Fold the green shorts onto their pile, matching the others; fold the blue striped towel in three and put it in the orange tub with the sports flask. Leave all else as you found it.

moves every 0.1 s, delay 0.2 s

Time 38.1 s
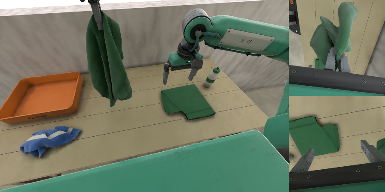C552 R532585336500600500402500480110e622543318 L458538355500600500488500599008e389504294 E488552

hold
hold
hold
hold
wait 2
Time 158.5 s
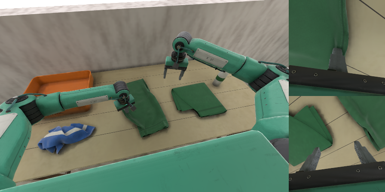C552 R537614371500600501401500515081e615573322 L465658337500600500414500449000e381588298 E488552

L483498489
L484497490
L486497492
L487496493
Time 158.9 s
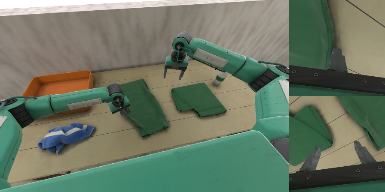C552 R537614371500600501401500515081e615573322 L458657333499600500414500449000e374587294 E488552

L488495495500498500500
L489493497500496500500
L490491498500495500500
L490488498500495500500
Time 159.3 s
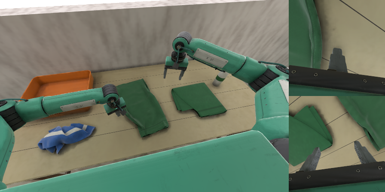C552 R537614371500600501401500515081e615573322 L453655331500600500415500448000e371586291 E488552

L491486498500495500500
L491484498500495500500
L492482499500495500500
L493480500500496500500
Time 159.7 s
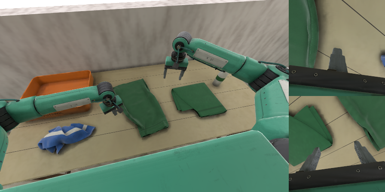C552 R537614371500600501401500515081e615573322 L449650331500600500420500441000e366583288 E488552

L493479501500496500500e495487500
L494478503500495500500
L496482502500496500500
L498487501500498500500
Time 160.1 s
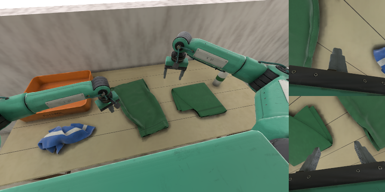C552 R537614371500600501401500515081e615573322 L446641331500600500424500435000e364578288 E488552

L499493500
hold
hold
hold
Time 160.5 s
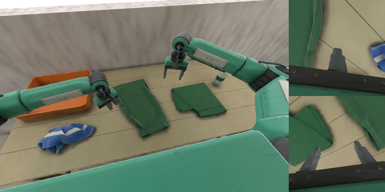C552 R537614371500600501401500515081e615573322 L446638332500600500425500434000e363577288 E488552

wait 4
R496502499500504500500 L501499502500495500510
R492505499500508500497 L503499505500491500511
R489508499500511500500 L504500507500488500500
R487509499500513500500 L505500508500486500507
R485510498500514500500 L505500509500484500500
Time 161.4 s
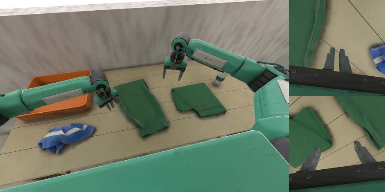C552 R536615371500600500402500520078e614573323 L446638333500600500429500429011e364577289 E488552

R485510498500514500500 L505499509500484500507
R485510499500515501500 L506499509500484500500
R485510499500515501497 L506499509500484500507
R486510499500514500500 L505499509500484500500
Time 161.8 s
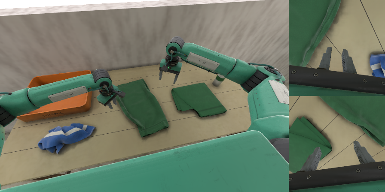C552 R530619371500600500408500539078e610576325 L449638337500600500447500416025e367579291 E488552

R485510498500514500500 L505499509500484500507
R485510498500515500500 L505500509501484500500
R485510498500515500500 L505500509501484500507
R486511499500514500500 L505499509500484500500
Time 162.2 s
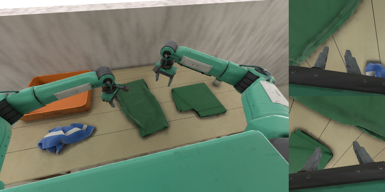C552 R524624371500600500419500558075e605580327 L451638342500600499468499405039e371580294 E488552

R486511499500514500497 L505499509500484500507
R486510499500514500500 L506500509500484500500e509500507
R485510498500514500500 L506500509500484500507
R486510498500514500500 L505499509500484500500
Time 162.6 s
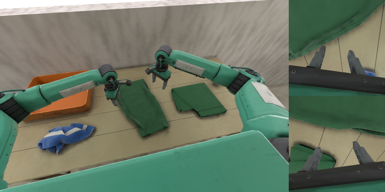C552 R517630371500600500435500576072e599584329 L454638346500600500494500400053e375581297 E488552

R485510499501514500500 L505499509500485500507
R485510499501515500500 L505499509500485500500
R486510498500514500500 L505499508501485500503
R489508499500511500500 L505499506501487500500
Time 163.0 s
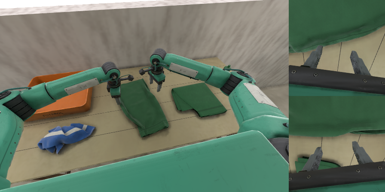C552 R511634371500600500453500588072e594587331 L456638351500600499517499402067e379582299 E488552

R492505499500508500500 L503499504500491500500
L501499502
hold
hold
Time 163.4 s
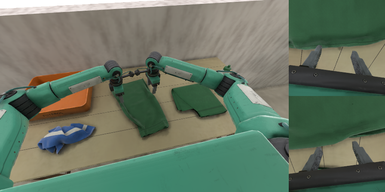C552 R507638371500600500467500594072e591590331 L458638354500600500534500406070e381583300 E488552

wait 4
R501499499
hold
hold
hold
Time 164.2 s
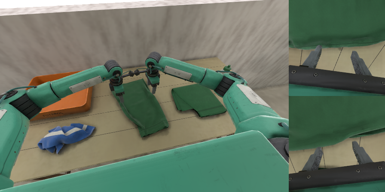C552 R507638371500600500466500594072e591589331 L458638354500600500533500406070e381583300 E488552

R499505499 L500505499
R498512498 L500512499
R496518498 L501518500
R496520498500501501500 L501520500501500499500
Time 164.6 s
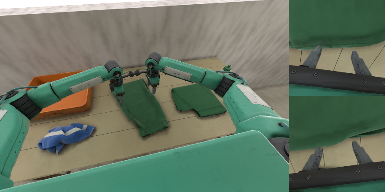C552 R507639371500600500466500594072e591590331 L458640354500600500533500406070e381583300 E488552

R496522498 L501522499
R496523498 L500523499
R495523498 L501523500
R496523497 L501522500
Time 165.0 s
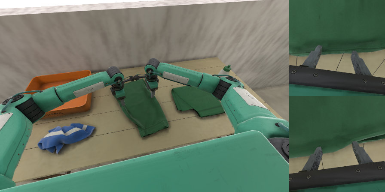C552 R505650370499600500467500594072e589595330 L458650354500600500533500406070e383588299 E488552

R498517498 L501517500
R498511498 L500512499
R499505499
R499502499500501500497
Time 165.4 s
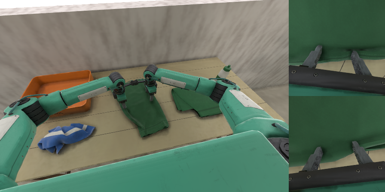C552 R504658370499600500467500594072e587598328 L459658354501600500533500406070e384592298 E488552

R500499499501501500496
hold
R500499499500500500503
L500500499
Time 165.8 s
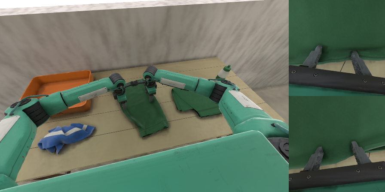C552 R504658370499600500468500595068e587598328 L459658354501600500533500406070e384592298 E488552

hold
hold
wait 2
R500501499 L500501499
R500503499 L500503499
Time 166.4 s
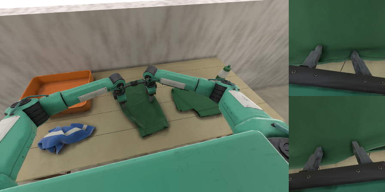C552 R504658370499600500468500595071e587598328 L459658354501600500533500406070e384592298 E488552

R500504499 L500504499
R500503499 L500503499
R500503499 L499503499
R500503499 L499503499
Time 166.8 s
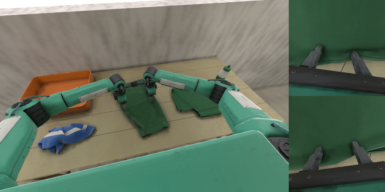C552 R504660370499600500468500595071e587599328 L459660354501600500533500406070e384593298 E488552

R500503499 L500503499
R500502499 L500503499
R500502499
L499503499
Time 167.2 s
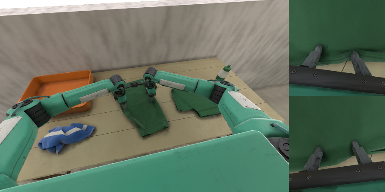C552 R504661370499600500468500595070e587599328 L459661355501600500533500406070e385594298 E488552

R500502499
hold
R500503499
hold
R500502499
hold
R500502499500500500492 L500503499500500500493
R500503499
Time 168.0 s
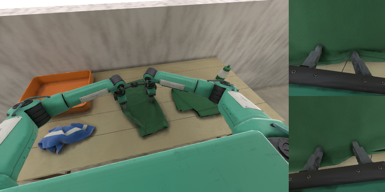C552 R504661370499600500468499595070e587599328 L459661355501600500533500406070e385594298 E488552

hold
hold
R500503499499500500494 L500503499500500501494
hold
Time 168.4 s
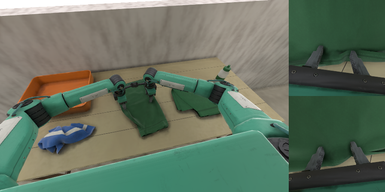C552 R504662370499600501468499595063e587599329 L459661355501600500533500406063e385594298 E488552

hold
hold
R500503499500500500494 L500503499500500500493
hold
hold
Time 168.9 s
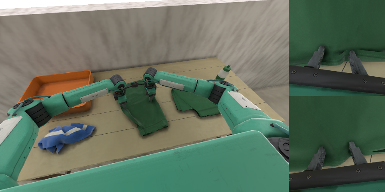C552 R503662370499600500468500595052e587599329 L459661355500600500533500406051e385594298 E488552

hold
R501503499500500500493 L500503499500500500494
hold
hold
hold
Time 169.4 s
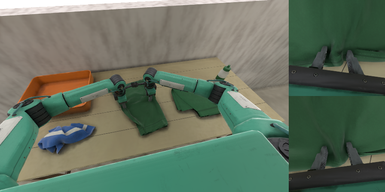C552 R503662370499600500468499595045e587599329 L459661355501600500533500406046e385594298 E488552

R500504499500500499494 L500503499500500500494
hold
R500503499
hold
R501503499499500500493 L499503498500500500493
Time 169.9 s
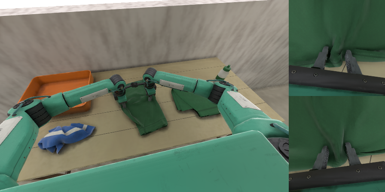C552 R503662370500600501468499595040e586599329 L459661355501600500533500406040e385594298 E488552

hold
L500503499
hold
R501503499500500500494 L499504499500500501494
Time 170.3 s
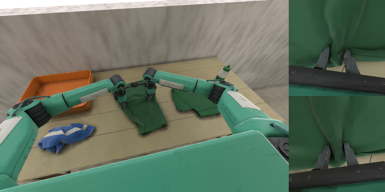C552 R503662370500600500468500595034e586599329 L459661355501600500533500406034e385594298 E488552

hold
L500503499
R500504499
R500504499500500500493 L499503499500500500493
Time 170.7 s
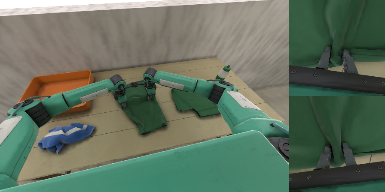C552 R503662370500600500467500595029e586599329 L459661355500600500533500406029e385594298 E488552

R501503498
hold
hold
R501503499499501500494 L500503498500500500493
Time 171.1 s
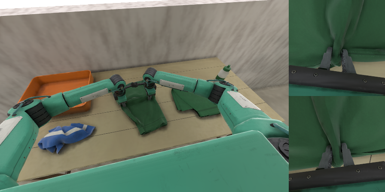C552 R503661370500600501467499595022e586599329 L459661355501600500533500406023e385594298 E488552

hold
R501504499500500500500 L500504498
hold
R501503499500500500493 L500503498500500500493
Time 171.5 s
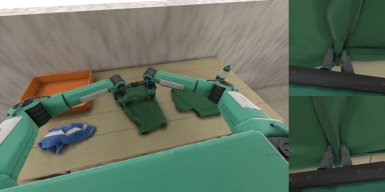C552 R503661370499600500468500595017e587599329 L459661355501600500533500406018e385594298 E488552

hold
hold
hold
R501504499499500500494 L500504498500500501493
hold
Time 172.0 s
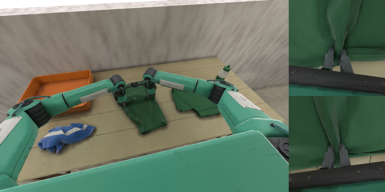C552 R503661370499600501468499595013e587599329 L459661355501600501533500406015e385594298 E488552

R501503498
L500503499
R501504499500500499495 L500503498499500500494
hold
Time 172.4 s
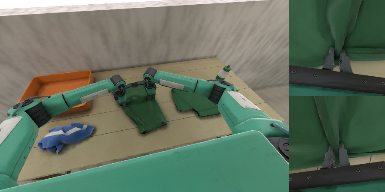C552 R503661370499600500467499595011e587599329 L459661355500600501533501406013e385594298 E488552

hold
R501503499
hold
L500504498
hold
L500503498
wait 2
R501498499 L500498499
R501492499499501500500 L500492499
R501485499 L500485499
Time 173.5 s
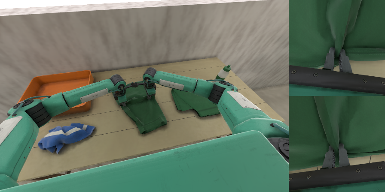C552 R503661370500600501467499594010e586599329 L459661355500600501533500406012e385594298 E488552

R501479499 L500479499500501500500
R501476499 L500477499
R500477499 L500477499
R500477499 L499478500
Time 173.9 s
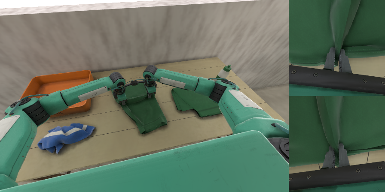C552 R504655370500600500468500595010e588596329 L459654355500600500532500405010e384590299 E488552

R500477499500501500500 L499478500
R500477499 L500478499500501500500
R501478499 L500478499
R501482500 L499482500
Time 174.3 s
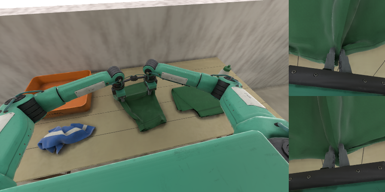C552 R504647370500600500469500595010e588593330 L459646355500600500532500405010e383587299 E488552

R500488499499500500500 L499488499
R500493499 L500494499
hold
hold
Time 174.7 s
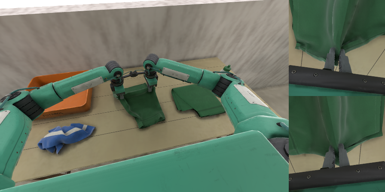C552 R504639370499600499469501595010e588590332 L459639355500600500532500405010e382584300 E488552

R500499499
hold
Le501496502
L500499499e499481506
Le498466509
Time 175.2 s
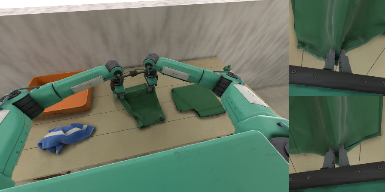C552 R504639370499600499469501595010e589590332 L459639355500600500532500405010e383584300 E488552

L500498499e501459511
Le503458510
Le505457509
Le509457509
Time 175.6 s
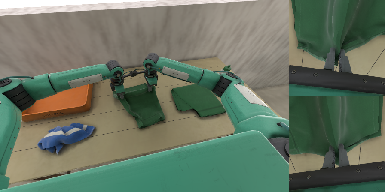C552 R504639370499600499469501595010e589590332 L459639355500600500532500405010e382572303 E488552

Re498500501 L501499498e512458508
Le515459507
Le519461507
L500498499499501500500e521463506
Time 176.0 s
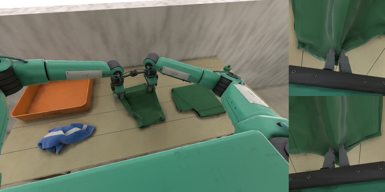C552 R504639370499600499469501595010e589590332 L459639355500600500532500405010e385553307 E488552

Le524463505
Le526465504
R500496498 L500495498e522471502
R500489496 L500488497e510482499
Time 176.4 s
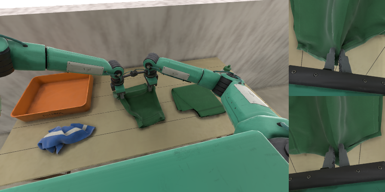C552 R504639370499600499469501595010e589590332 L459639355500600499531499405010e393536309 E488552

R501481494501501500500 L501481495e501486496
R501475491 L501476492500501500500
R502472490 L501472491
R502472489500501499500 L502471490500501500500
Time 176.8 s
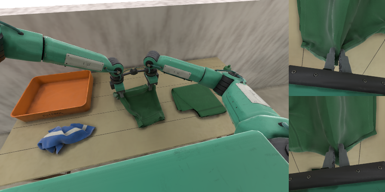C552 R504634368499600500470500595010e589589332 L459634354500600499531500405010e399525308 E488552

R502473488 L502472490500501500500
R503473488 L502474490500501500500
R504473488500501500500e505483503 L502474489500501500500
R504474486e507475504 L503474488500501500500
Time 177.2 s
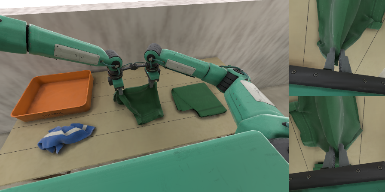C552 R505621363500600500470500596010e592583333 L460621350500600500529500404010e396516304 E488552

R503475485500501500500e508472504 L504474487500501500500
R504475485e506476503 L503475487500501500500
R504475485500501499500e505480502 L503476487500502500500
R504476485e505478501 L503476487e500485491
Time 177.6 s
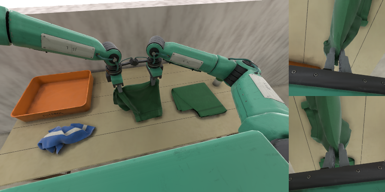C552 R507612359499600501472499596010e594575334 L462612346500600500528500404010e395511301 E488552

R504477485500501500500e506478500 L504477486e504481490
R506477484499502500500e507483499 L505477485499501500500
R507478483e508486498 L506478485
R508479482e510481497 L507479485500501500500
